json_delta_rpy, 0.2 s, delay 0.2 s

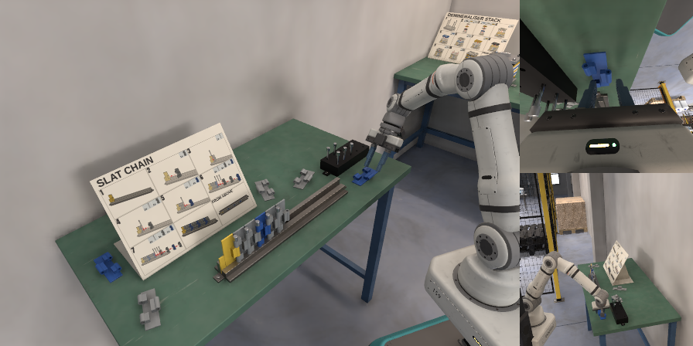R 126 -478 47, 49 24 -84, -44 90 0, 36. Base. Camera 766 409 782, -20 -79 -58, -96 29 -6

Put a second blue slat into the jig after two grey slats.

{"arm": {"position": {"x": 4.7, "y": 2.6, "z": -7.8}}}
